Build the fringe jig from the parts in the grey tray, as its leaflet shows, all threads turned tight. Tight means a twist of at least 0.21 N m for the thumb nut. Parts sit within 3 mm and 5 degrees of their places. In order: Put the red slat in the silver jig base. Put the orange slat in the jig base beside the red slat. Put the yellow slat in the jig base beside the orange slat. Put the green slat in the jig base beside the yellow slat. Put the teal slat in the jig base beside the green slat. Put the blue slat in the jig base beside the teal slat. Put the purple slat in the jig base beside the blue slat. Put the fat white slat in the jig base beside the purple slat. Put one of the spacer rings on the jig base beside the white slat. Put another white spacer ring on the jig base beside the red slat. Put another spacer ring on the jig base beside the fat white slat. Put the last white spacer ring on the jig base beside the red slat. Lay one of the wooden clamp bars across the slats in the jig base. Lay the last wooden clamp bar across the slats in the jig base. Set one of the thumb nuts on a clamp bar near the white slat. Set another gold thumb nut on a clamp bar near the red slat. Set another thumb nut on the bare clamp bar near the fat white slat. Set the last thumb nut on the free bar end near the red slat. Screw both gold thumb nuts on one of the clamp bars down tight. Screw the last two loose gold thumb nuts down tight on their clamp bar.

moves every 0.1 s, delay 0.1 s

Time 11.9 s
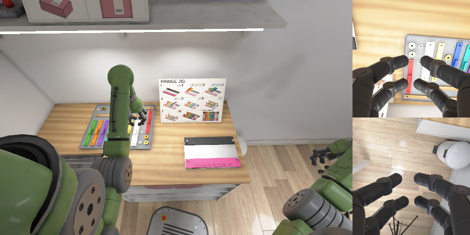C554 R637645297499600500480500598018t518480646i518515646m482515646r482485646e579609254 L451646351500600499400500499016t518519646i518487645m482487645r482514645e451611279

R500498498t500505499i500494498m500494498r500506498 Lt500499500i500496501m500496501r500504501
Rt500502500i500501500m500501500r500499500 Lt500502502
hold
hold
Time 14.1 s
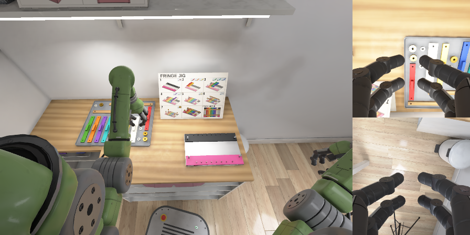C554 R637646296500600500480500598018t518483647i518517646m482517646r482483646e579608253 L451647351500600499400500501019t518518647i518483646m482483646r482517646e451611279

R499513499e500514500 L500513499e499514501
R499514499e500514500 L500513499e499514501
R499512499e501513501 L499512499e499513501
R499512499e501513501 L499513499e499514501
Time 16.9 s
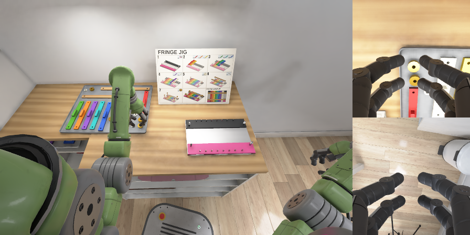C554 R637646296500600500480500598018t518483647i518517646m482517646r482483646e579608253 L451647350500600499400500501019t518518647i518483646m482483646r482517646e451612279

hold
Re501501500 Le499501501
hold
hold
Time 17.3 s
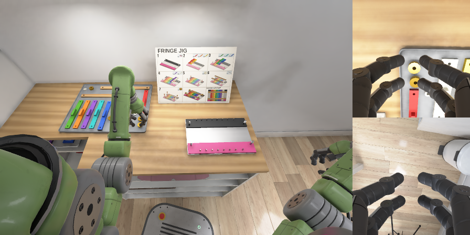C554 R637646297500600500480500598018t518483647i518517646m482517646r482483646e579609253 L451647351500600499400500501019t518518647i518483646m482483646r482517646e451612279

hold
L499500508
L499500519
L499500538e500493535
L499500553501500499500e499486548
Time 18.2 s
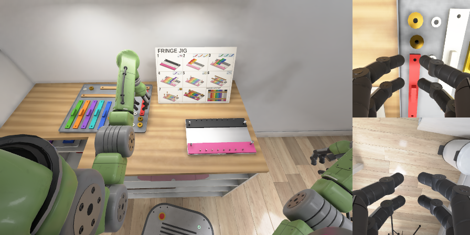C554 R637646296500600500480500598018t518483647i518517646m482517646r482483646e579609253 L451648381500600498400501501019t518518647i518483646m482483646r482517646e451601310

L499498536
L499499522
R500499498 L500499510
hold
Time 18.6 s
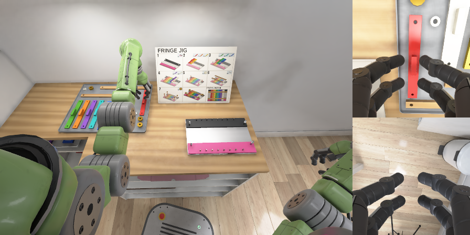C554 R637646296500600500480500598018t518483647i518517646m482517646r482483646e579609253 L450647395500600499400500501019t518518647i518483646m482483646r482517646e451596319

hold
hold
L499503500
L498506501
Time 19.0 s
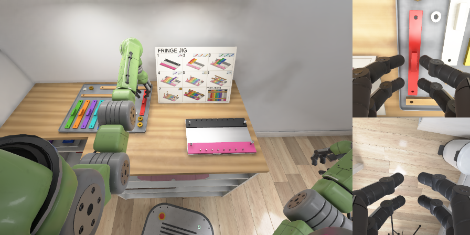C554 R637646296500600500480500598018t518483647i518517646m482517646r482483646e579609253 L451647396500600500400500501019t518518647i518483646m482483646r482517646e451597319

L497511503
L497516504e500512505
L498520504e500513504
L498521504501500500500e500510503
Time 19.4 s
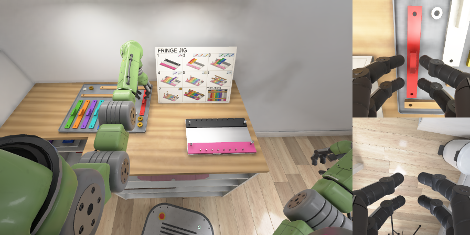C554 R637644296500600500480500598018t518483647i518517646m482517646r482483646e579607253 L450652397500600500400500501019t518518647i518483646m482483646r482517646e450599321

L498517503e500505501
L498516500e500507501
L499511499
L500507499
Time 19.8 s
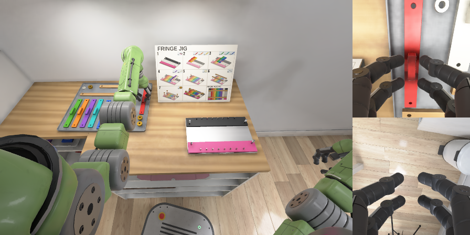C554 R637643296500600500480500598018t518483647i518517646m482517646r482483646e579606253 L449658399500600500400500501019t518518647i518483646m482483646r482517646e450600321

L500503499
hold
hold
Lt500497499i500502500m500502500r500498500
Lt500494499i500504500m500504500r500496500
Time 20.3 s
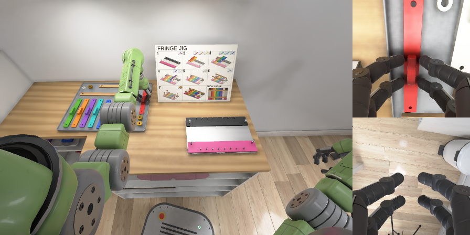C554 R637643296500600500480500598018t518483647i518517646m482517646r482483646e579606253 L449659399500600501400500501017t518517646i518484646m482484646r482517646e450601321

Lt500495500
Lt500496500i500504500m500504500r500496500
Lt500496500i500504500m500504500r500496500
Lt500501500i500502500m500504500r500496500
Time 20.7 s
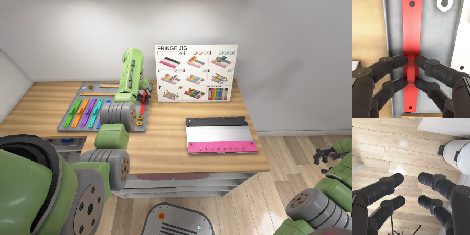C554 R637643296500600500480500598018t518483647i518517646m482517646r482483646e579606253 L449659399500600501400500501010t518512647i518487647m482487647r482513647e450601321

Lt500499499i500503499m500502499r500498499
Lt500494497i500509496m500508496r500492496
Lt500489496i500514494m500514494r500486494
Lt500488495i500516493m500516493r500484493
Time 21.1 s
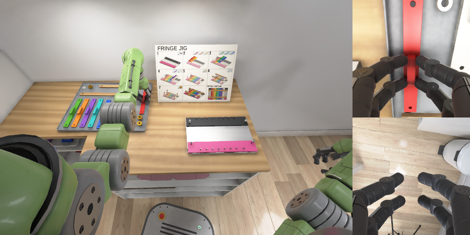C554 R637643296500600500480500598018t518483647i518517646m482517646r482483646e579606253 L449659399500600500400500501007t518511646i518488646m482488646r482512646e450601321

L500498499
L500491498
L500481497t500490496
L505468488
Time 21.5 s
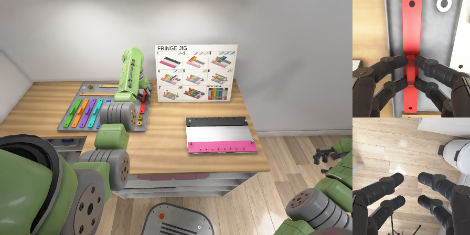C554 R637643296500600500480500598018t518483647i518517646m482517646r482483646e579606253 L449656398500600501400500501007t518511646i518488646m482489646r482511646e450599321

L512461476
L521471461
L529487450499499500500
L537497447
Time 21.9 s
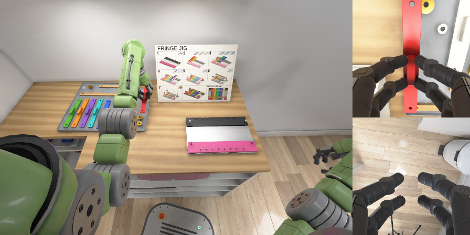C554 R637643296500600500480500598018t518483647i518517646m482517646r482483646e579606253 L459644382500600502400500501007t518511646i518488646m482489646r482511646e454599308

L543499451499499500500
Re501499501 L548501456e516507466
L551502458e516504471
L552501460498499500500e515503474
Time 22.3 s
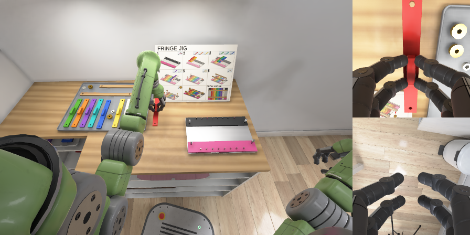C554 R637643296500600500480500598018t518483647i518517646m482517646r482483646e579606253 L476645366500600502400500500007t518511646i518488646m482489646r482511646e460603292

L553501461e515505479
L553501462
L554501462499499499500
L555500463
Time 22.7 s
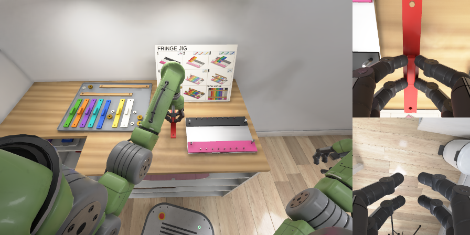C554 R637643296500600500480500598018t518483647i518517646m482517646r482483646e579606253 L498645351499600501400499499007t518511646i518488646m482489646r482511646e466604283

L554501463
L548501467
L542501471
L530500479499499499500
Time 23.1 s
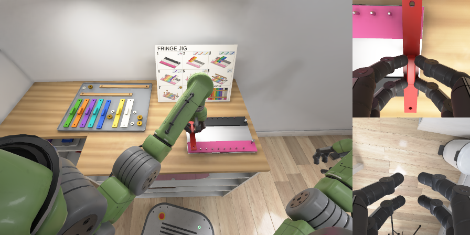C554 R637643296500600500480500598018t518483647i518517646m482517646r482483646e579606253 L519646337499600501400499498007t518511646i518488646m482489646r482511646e472602279

L518500487
L507500494
hold
L499499499
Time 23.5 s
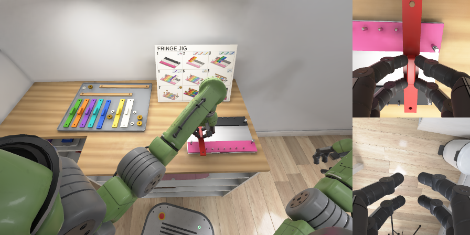C554 R637643296500600500480500598018t518483647i518517646m482517646r482483646e578606253 L524646334500600500400500498007t518511646i518488646m482489646r482511646e474602278

hold
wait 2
L499500502e502505503
L499502505
L498504511500501500500
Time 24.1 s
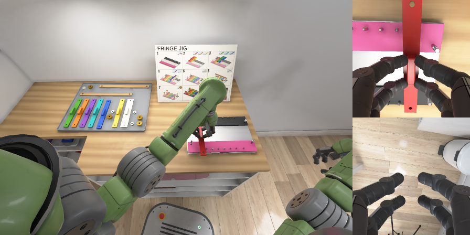C554 R637642296500600500480500598018t518483647i518517646m482517646r482483646e579605254 L524645335500600500400500498007t518511646i518488646m482489646r482511646e474602279

L498505516
L498510517
L498513514
L498515508
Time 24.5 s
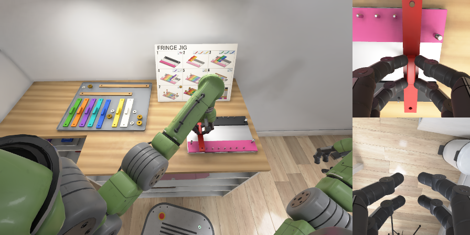C554 R637642296500600500480500598018t518483647i518517646m482517646r482483646e579605253 L523649342500600499400500498007t518511646i518488646m482489646r482511646e476604284

L499515502
L499511499
L499507499
hold
